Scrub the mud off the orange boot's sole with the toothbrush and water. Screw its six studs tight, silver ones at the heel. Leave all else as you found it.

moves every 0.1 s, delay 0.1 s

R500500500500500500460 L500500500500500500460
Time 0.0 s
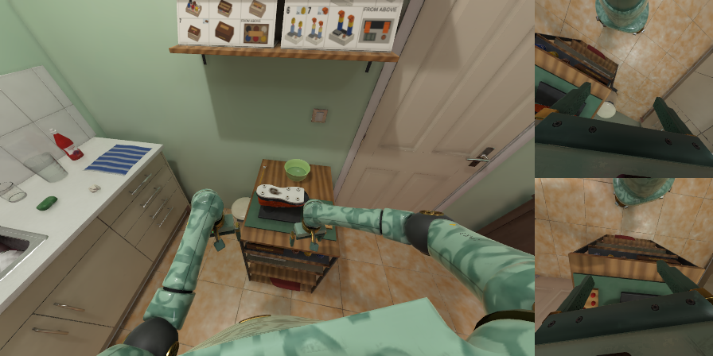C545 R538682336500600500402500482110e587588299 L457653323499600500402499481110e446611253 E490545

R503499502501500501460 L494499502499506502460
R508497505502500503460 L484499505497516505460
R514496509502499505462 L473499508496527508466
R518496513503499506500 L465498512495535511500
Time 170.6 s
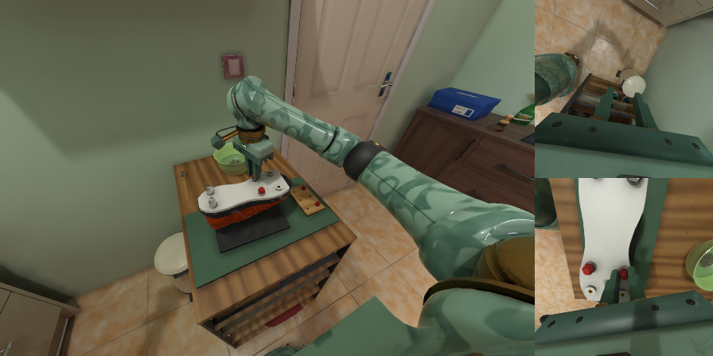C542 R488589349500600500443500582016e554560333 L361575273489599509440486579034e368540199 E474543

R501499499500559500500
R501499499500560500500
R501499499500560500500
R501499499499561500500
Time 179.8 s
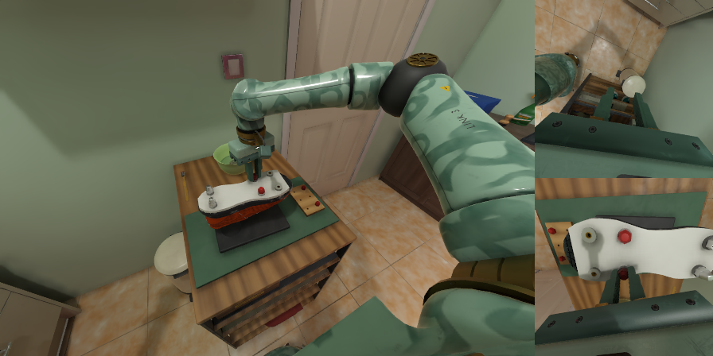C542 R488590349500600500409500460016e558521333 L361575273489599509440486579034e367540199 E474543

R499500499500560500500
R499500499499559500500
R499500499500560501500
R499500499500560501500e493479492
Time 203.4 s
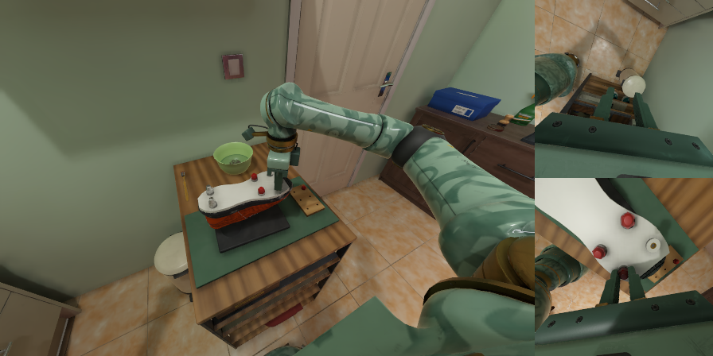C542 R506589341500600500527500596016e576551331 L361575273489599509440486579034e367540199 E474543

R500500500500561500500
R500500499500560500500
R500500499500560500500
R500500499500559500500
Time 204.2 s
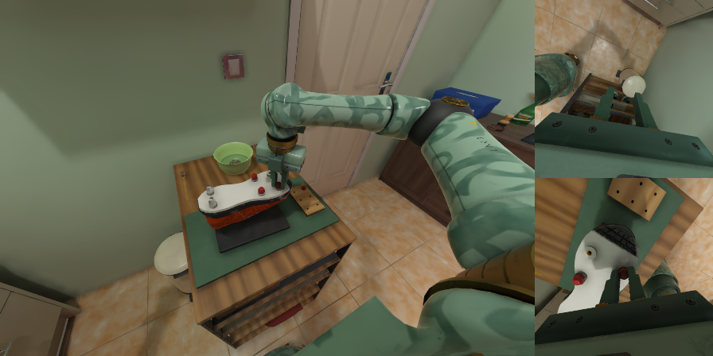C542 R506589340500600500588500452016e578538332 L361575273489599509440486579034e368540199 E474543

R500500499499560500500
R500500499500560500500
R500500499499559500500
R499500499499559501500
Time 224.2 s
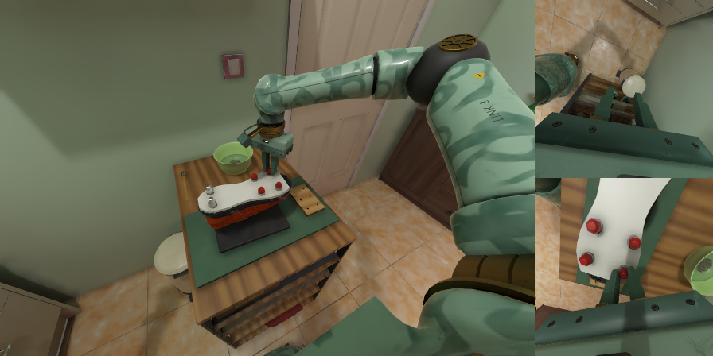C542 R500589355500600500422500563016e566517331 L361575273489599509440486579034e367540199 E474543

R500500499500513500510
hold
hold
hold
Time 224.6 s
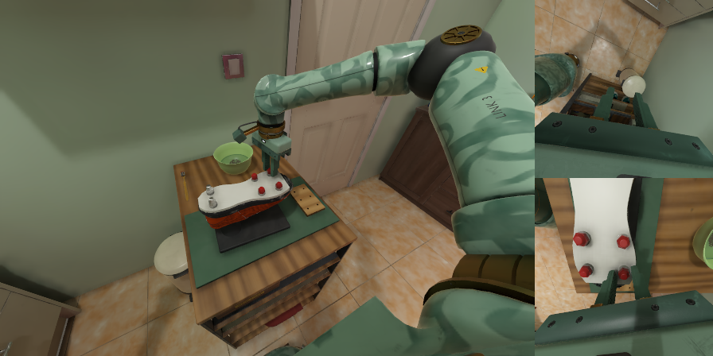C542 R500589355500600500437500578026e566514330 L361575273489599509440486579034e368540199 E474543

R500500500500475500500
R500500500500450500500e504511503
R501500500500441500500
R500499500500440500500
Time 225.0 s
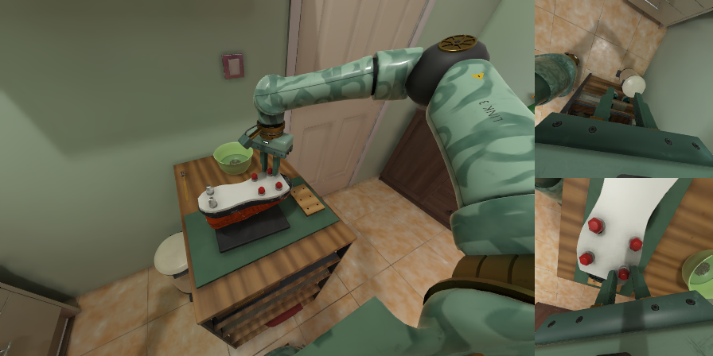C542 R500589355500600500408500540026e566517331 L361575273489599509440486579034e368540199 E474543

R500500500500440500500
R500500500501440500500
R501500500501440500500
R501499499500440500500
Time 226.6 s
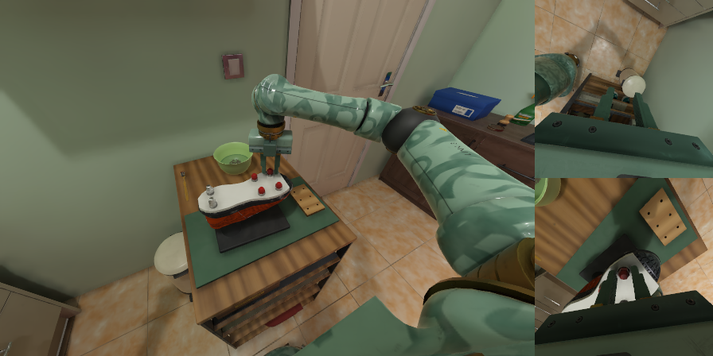C542 R500589355500600500600500504026e569543334 L361575273489599509440486579034e368540199 E474543

R501499500501441500500
R501500499500441500500
R500500499500440500500
R500500500500439500500
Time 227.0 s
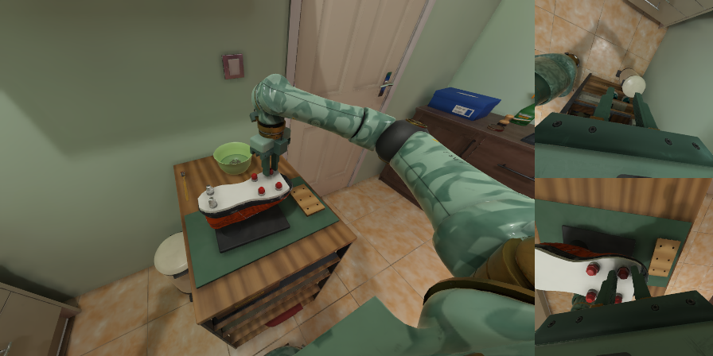C542 R500589355500600500560500580026e568549334 L361575273489599509440486579034e368540199 E474543

R500500500501439500500
R500500499501440500500
R501500499501441499500
R501500499500444499500
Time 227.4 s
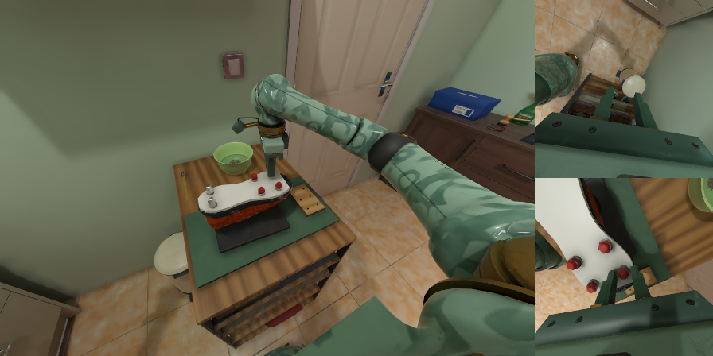C542 R500589355500600500474500597026e566556333 L361575273489599509440486579034e368540199 E474543

R500499500500465500500
R500499500500487500474
hold
hold
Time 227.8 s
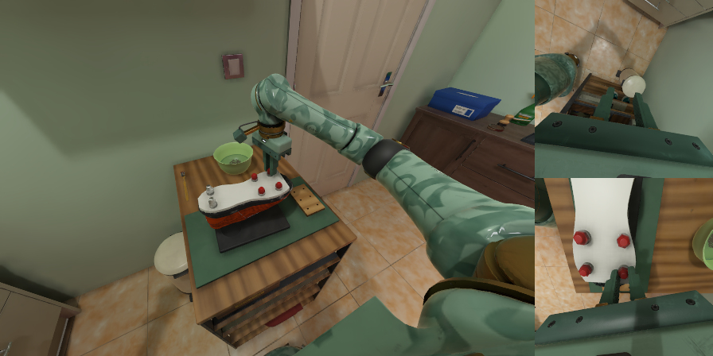C542 R500589355500600500436500577016e564559332 L361575273489599509440486579034e368540199 E474543

hold
hold
hold
R500500500500525500500
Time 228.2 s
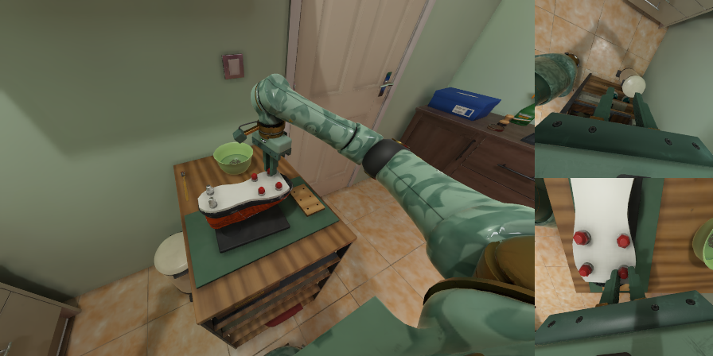C542 R500589355500600500436500577016e564559332 L361575273489599509440486579034e368540199 E474543

R500500500500550500500e505489502
R500500500500559500500
R500500500500560500500
R500500500500560500500
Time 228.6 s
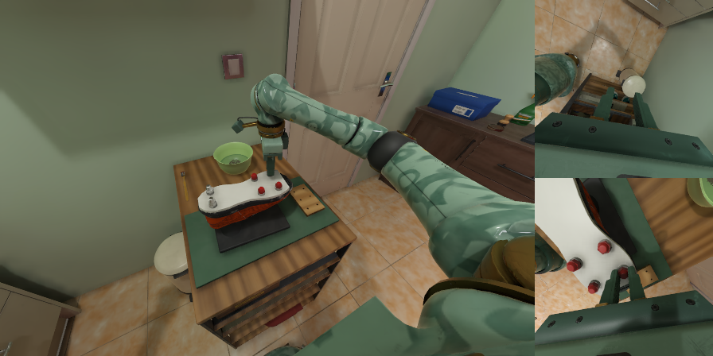C542 R500589355500600500501500600016e566555333 L361575273489599509440486579034e367540199 E474543

R500500500500560501500
R500500500500560501500
R500500500500559500500
R500500500500560500500
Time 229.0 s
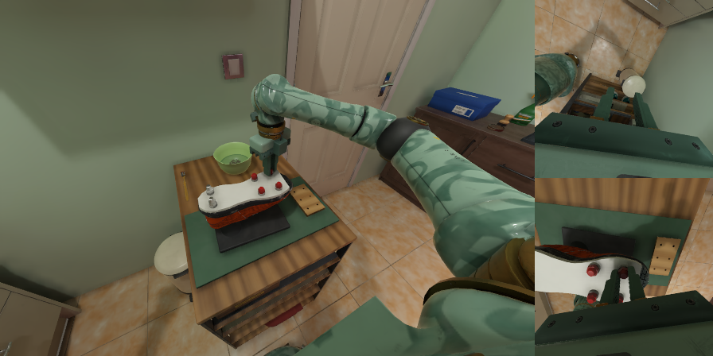C542 R500589355500600500578500562016e568548334 L361575273489599509440486579034e367540199 E474543

R500500500500560500500
R500500501499560500500
R500500501499560501500
R500500501500560500500
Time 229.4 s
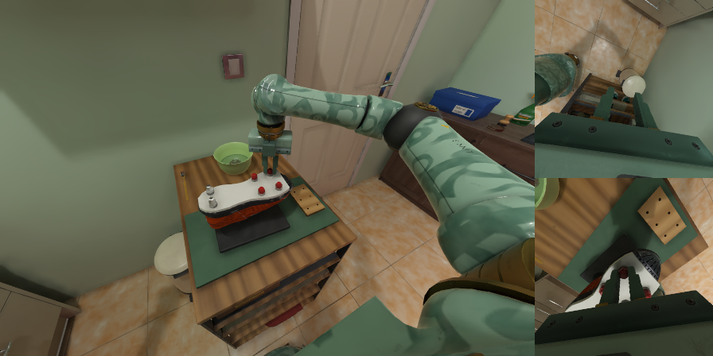C542 R500589355500600500595500467016e569540334 L361575273489599509440486579034e368540199 E474543

R501500500500560500500
R501500500500561500500
R501500500500560500500
R501500500500560500500
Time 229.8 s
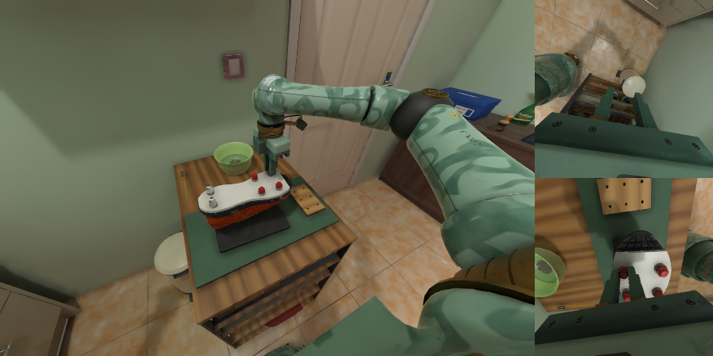C542 R500589355500600500544500410016e570535334 L361575273489599509440486579034e368540199 E474543

R501500500499559500500
R501500500499560500500
R501500500499561500500
R501500499499560500500
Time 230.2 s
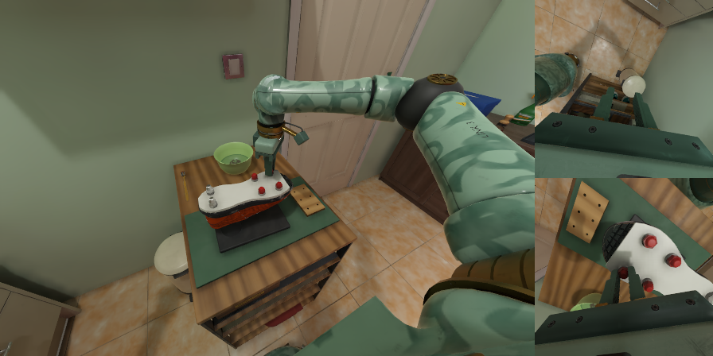C542 R500589355500600500447500415016e569528333 L361575273489599509440486579034e368540199 E474543

R501500499499559500500
R500500499499559500500
R500500499499559500500
R500501499499560500500
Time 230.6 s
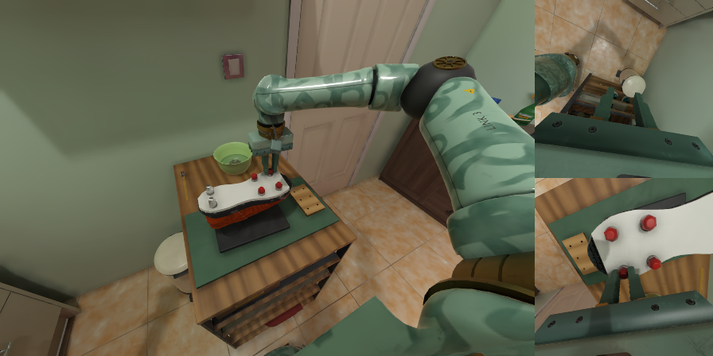C542 R500589355500600500401500487016e568522332 L361575273489599509440486579034e368540199 E474543

R500501499499560500500
R500501499499559500500
R500501499500560500500
R500501499500560500500
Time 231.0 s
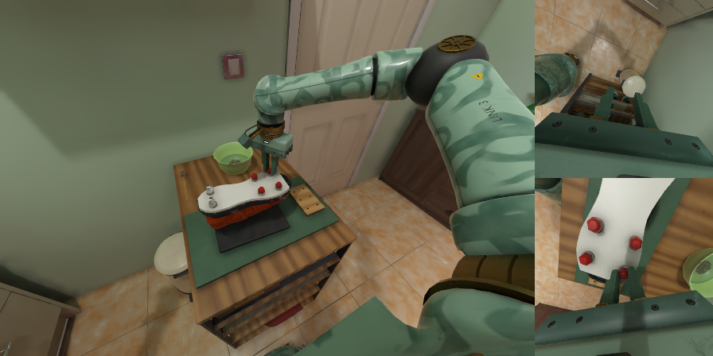C542 R500589355500600500428500569016e566515330 L361575273489599509440486579034e367540199 E474543

R499501499499556501500
R500500499500537501500
R500500500
hold
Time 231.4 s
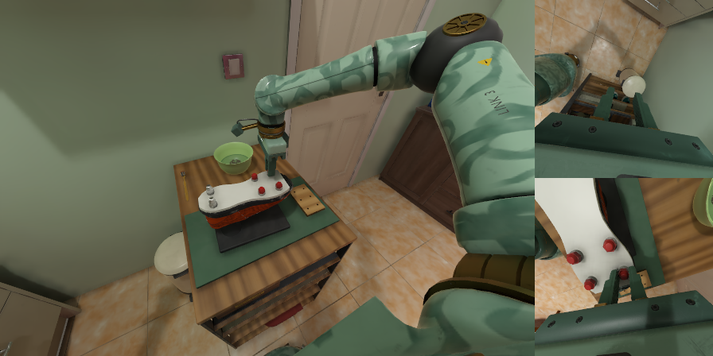C542 R500589355500600500473500596018e564511329 L361575273489599509440486579034e368540199 E474543

hold
R500500500500501500510
R500500500500501500508
hold
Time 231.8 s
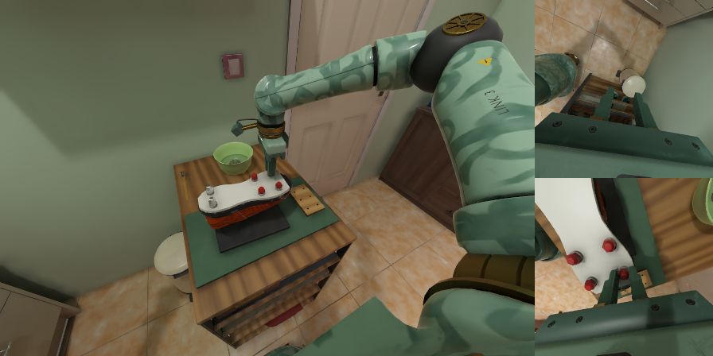C542 R500589355500600500474500596026e564511329 L361575273489599509440486579034e368540199 E474543

hold
hold
hold
R501484499500489500500
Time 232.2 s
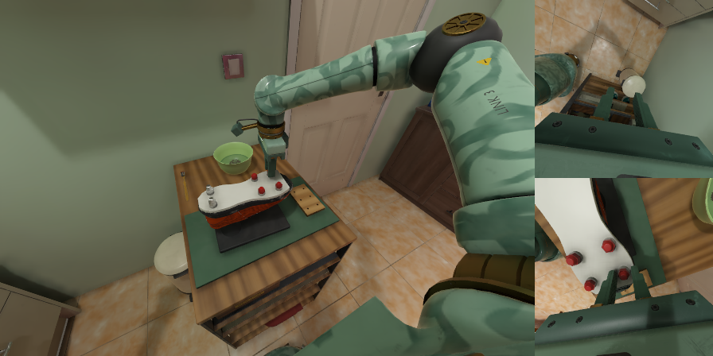C542 R500589355500600500474500597026e564511329 L361575273489599509440486579034e368540199 E474543

R503469499500478500524
R512462499500474500500
R523464498500474500500
R540472498500475500500
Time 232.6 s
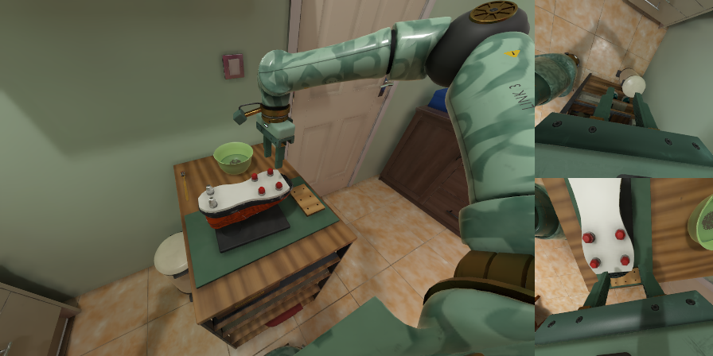C542 R503577355500600500446500584050e568509327 L361575273489599509440486579034e368540199 E474543

R553481498500475499500
R559485497500474499500
R557487497500475499500
R545490498500480499500
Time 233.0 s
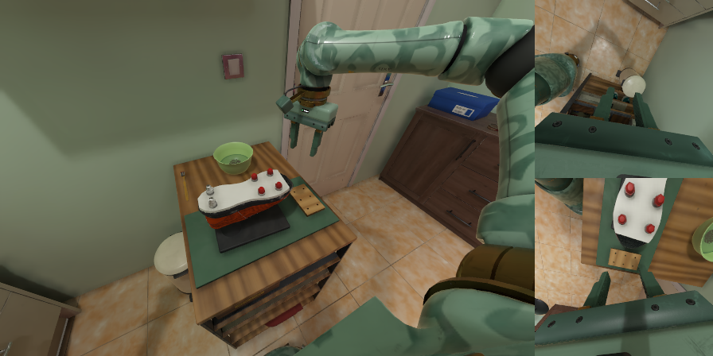C542 R525568354499600501418499558050e587511321 L361575273489599509440486579034e367540199 E474543

R533493498500485499500
R518496499499492499500
hold
hold
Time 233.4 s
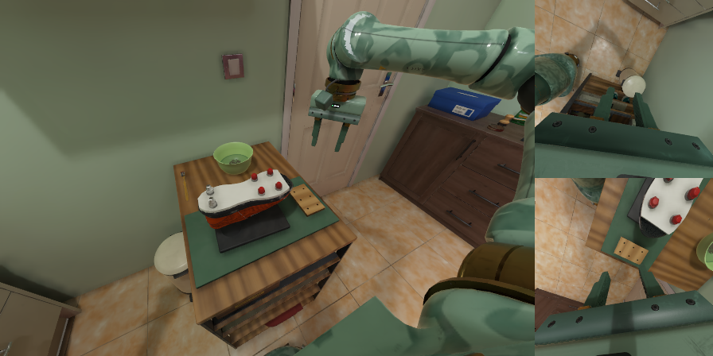C542 R537565354500600500409500542050e599515316 L361575273489599509440486579034e367540199 E474543

R500500499500500500500
hold
hold
R500500500
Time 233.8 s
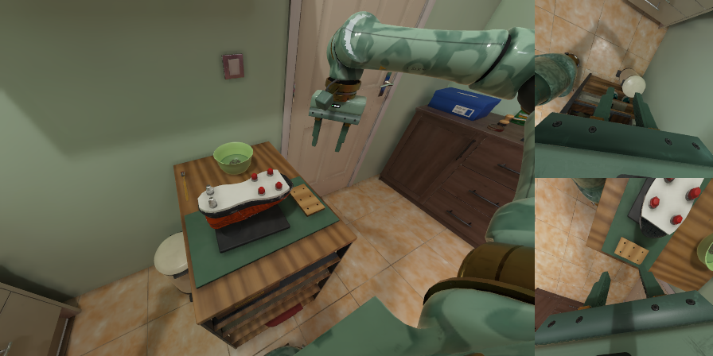C542 R537566354500600500409500542050e599515316 L361575273489599509440486579034e367540199 E474543

hold
hold
hold
hold
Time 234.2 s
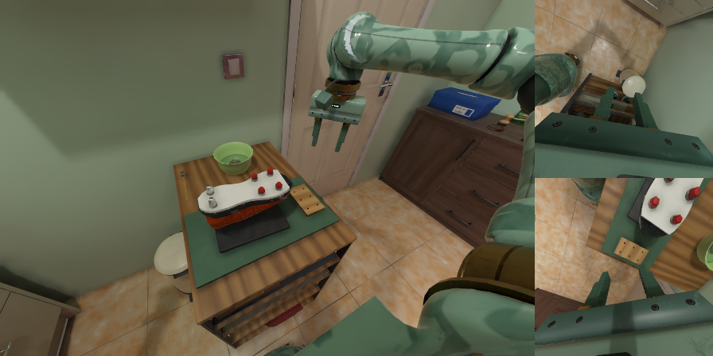C542 R537566354500600500409500542050e599515316 L361575273489599509440486579034e368540199 E474543

hold
hold
hold
hold
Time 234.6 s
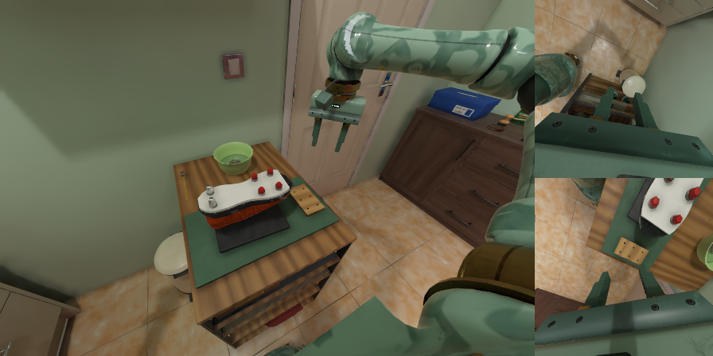C542 R537566354500600500409500542050e599515316 L361575273489599509440486579034e368540199 E474543

hold
hold
hold
hold
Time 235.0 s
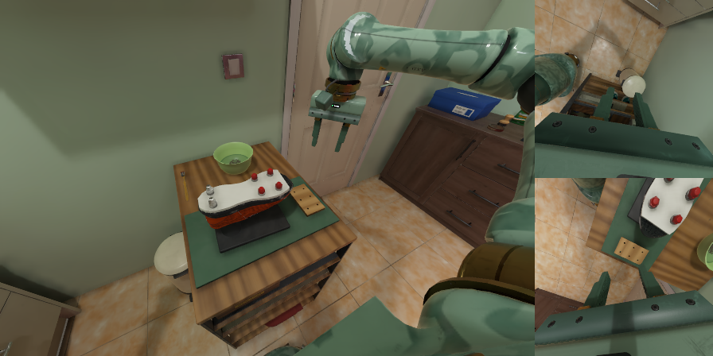C542 R537566354500600500409500542050e599515316 L361575273489599509440486579034e368540199 E474543

done
